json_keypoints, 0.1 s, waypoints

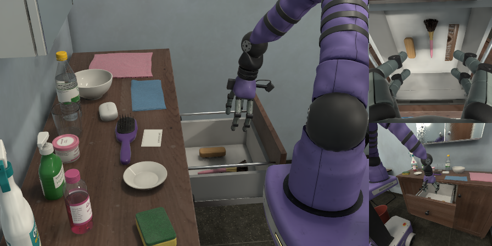R 150 -461 211, 16 -1 -99, 0 100 -1, 79, tips 18 -48 147, 18 47 146, -18 47 147, -18 -48 147. Camera 406 658 888, -7 -85 -52, -100 9 -1
{"arm": {"points": [131.5, -459.9, 329.5, 150.1, -510.2, 211.2, 150.4, -411.2, 210.6], "thumb": [18.2, -47.6, 146.8], "index": [18.4, 47.3, 146.5], "middle": [-18.4, 47.3, 146.5], "ring": [-18.4, -47.9, 146.7]}}

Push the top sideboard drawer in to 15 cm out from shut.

{"arm": {"points": [57.4, -465.2, 355.9, 80.5, -515.1, 238.3, 80.6, -415.9, 238.1], "index": [18.4, 47.8, 146.5], "middle": [-18.4, 47.7, 146.5], "ring": [-18.4, -48.4, 146.6]}}
